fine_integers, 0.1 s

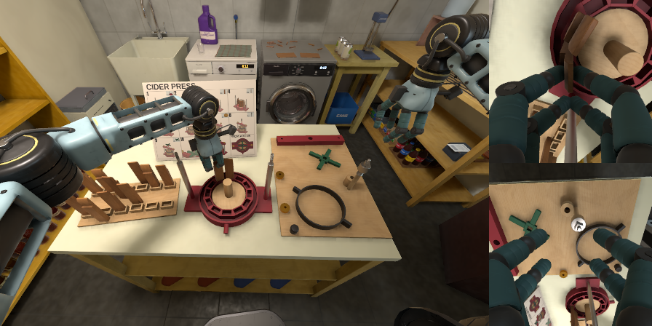R 499 -449 1104, -1 1 -100, -99 15 1, 45, tips 19 -30 131, 19 30 131, -19 30 131, -19 -30 131. L 546 50 972, 2 0 -100, -92 -39 -2, 3, tips 19 8 130, 19 -11 131, -19 -5 130, -19 5 130. Base. Head -6 48. Camera 133 -11 1427, 67 -7 -74, -11 -99 0
49932,-44923,110372,-20420,23842,170,4467,1858,-3043,13059,1857,3043,13098,-1857,2954,13078,-1857,-3019,13109,54572,4976,97249,-26076,17290,-257,252,1856,772,13027,1857,-1099,13076,-1857,-536,13009,-1857,539,13006,0,0,0,-1093,8296

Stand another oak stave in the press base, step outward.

49930,-44920,110375,-20421,23846,166,4457,1858,-3120,13050,1857,3036,13101,-1857,2988,13083,-1857,-2972,13125,54581,4979,97264,-26070,17292,-273,676,1856,1099,13040,1857,-1409,13082,-1857,-859,13016,-1857,861,13013,0,0,-3,-1093,8296
